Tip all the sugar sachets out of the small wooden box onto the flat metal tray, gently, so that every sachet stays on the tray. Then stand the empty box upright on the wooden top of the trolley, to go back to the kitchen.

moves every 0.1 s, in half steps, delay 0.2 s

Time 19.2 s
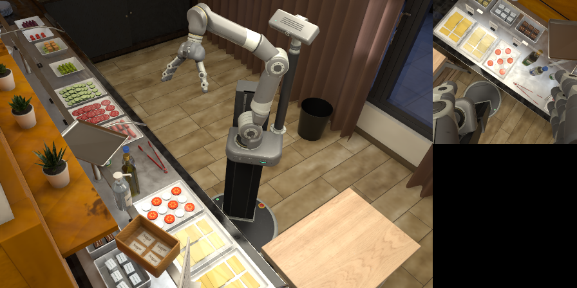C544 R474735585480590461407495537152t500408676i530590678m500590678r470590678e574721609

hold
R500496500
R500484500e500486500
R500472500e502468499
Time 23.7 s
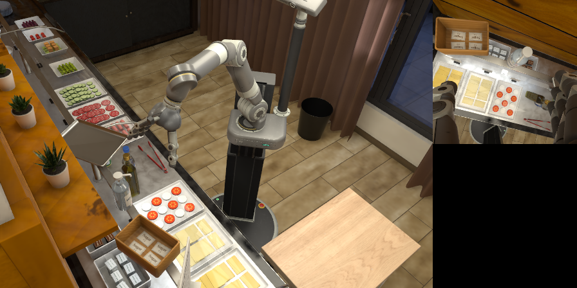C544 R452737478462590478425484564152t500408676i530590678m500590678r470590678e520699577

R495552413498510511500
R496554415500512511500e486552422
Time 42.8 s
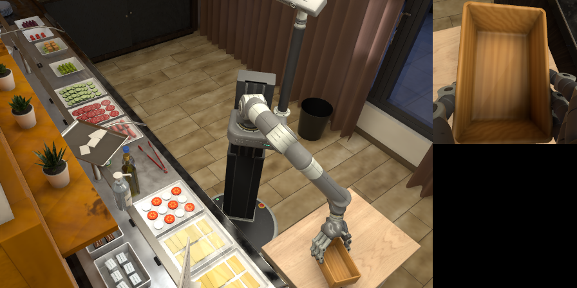C544 R646884465502588453404489474125t500423677i530571679m500571679r470575679e575756518

R507526495
R503520497
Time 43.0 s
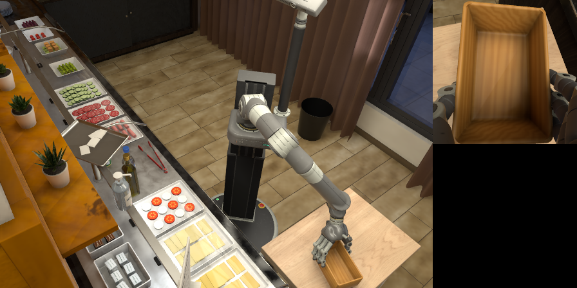C544 R648888464504588453404490472125t500423677i530571679m500571679r470575679e576760517

R499516498
R498512501
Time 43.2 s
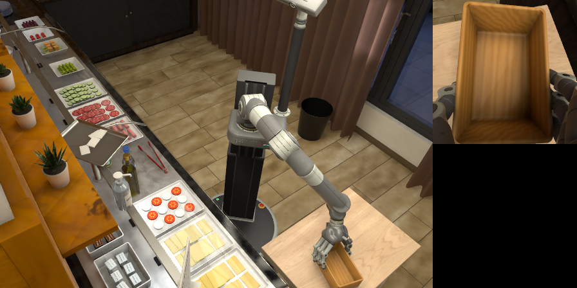C544 R649891464504588453404490473125t500423677i530571679m500571679r470575679e577762517

R500508500
R500508500
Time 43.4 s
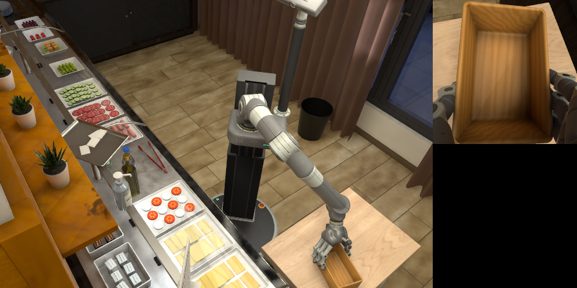C544 R649893464504588453404490473125t500423677i530571679m500571679r470575679e577763517

R500508500
hold
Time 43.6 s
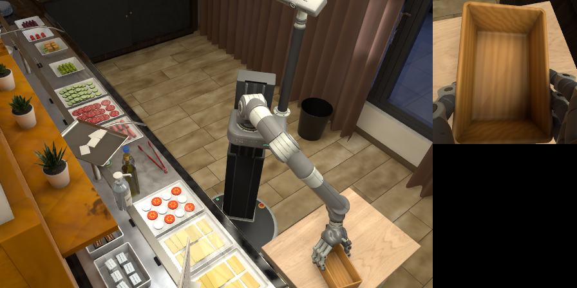C544 R649894464504588453404490473125t500423677i530571679m500571679r470575679e578764516

hold
hold
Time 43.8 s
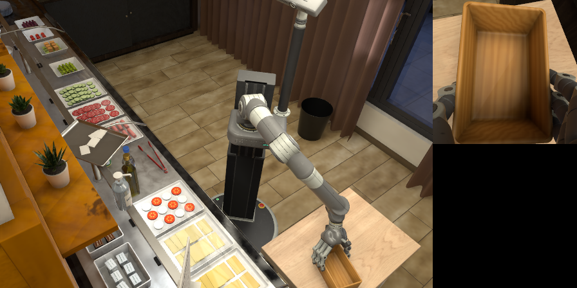C544 R649895464504588453404490473125t500423677i530571679m500571679r470575679e578765516

hold
Rt500516503i500487502m500487502r500497501
Rt500505501i500496501m500496501r500499500
Rt500499500i500501500m500501500r500501500
Rt500498500i500502500m500502500r500502500
Rt500497500i500503500m500503500r500503500
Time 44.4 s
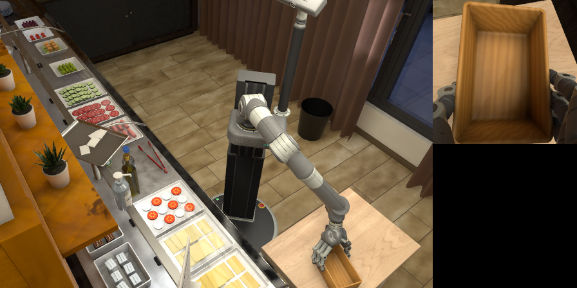C544 R649894464504588453404490473127t500421676i530572679m500572679r470576678e578765516

Rt500497500i500504500m500504500r500504500
Rt500489499i500513500m500513500r500512500
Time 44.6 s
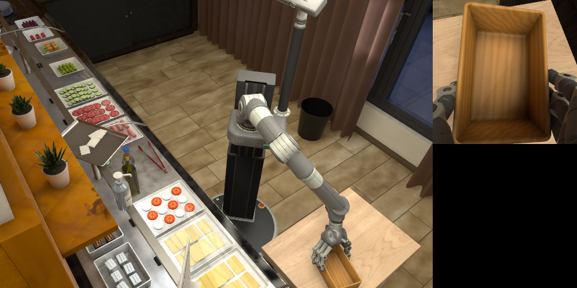C544 R649894464504588453404490473130t500420676i530574679m500573679r470578678e578764516

Rt500489500i500515500m500515500
Rr500508500
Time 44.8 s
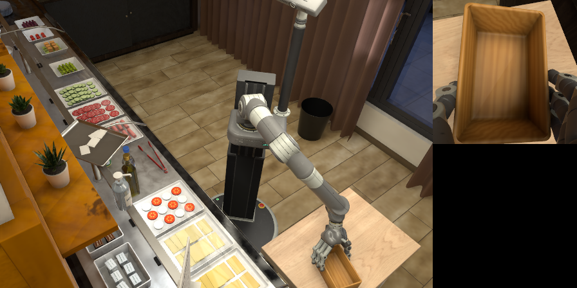C544 R649894464504588452404490473138t500416676i530578679m500578679r470582678e578764516

Ri500505499m500506499
Rt500499500
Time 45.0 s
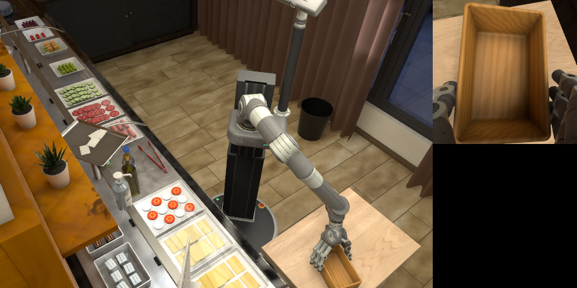C544 R649894464504588452404490473152t500408676i530589679m500589679r470590678e578764516

hold
Ri500501500
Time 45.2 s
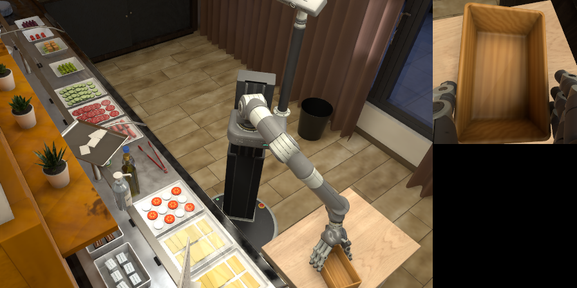C544 R649894464504588452404490473152t500407676i530590678m500590678r470590678e578764516

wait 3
R500498500
R499488503
R498474507
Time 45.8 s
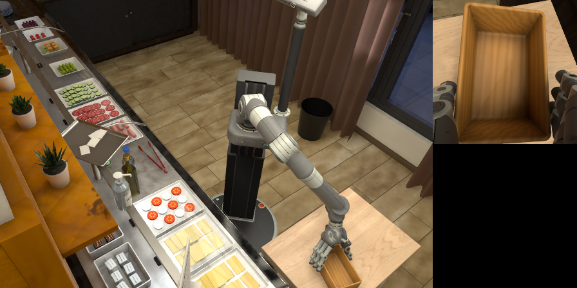C544 R649894464504588453404490473152t500407676i530591678m500591678r470590678e578764516

R496454512
R493436515
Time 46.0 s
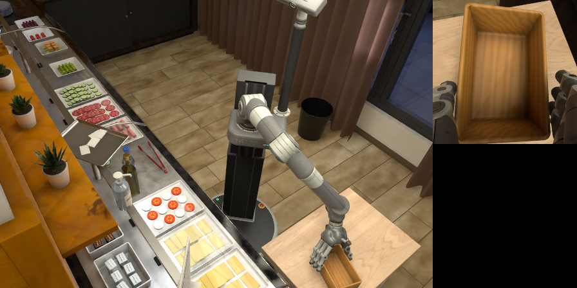C544 R649892464504588452404490473152t500407676i530591678m500591678r470590678e577762517

R491422518
R492414520
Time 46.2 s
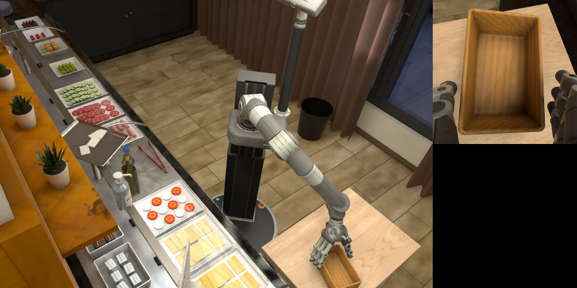C544 R648887466505588452404490473152t500407676i530591678m500591678r470590678e575756518

R495414521
R494422519e475446519
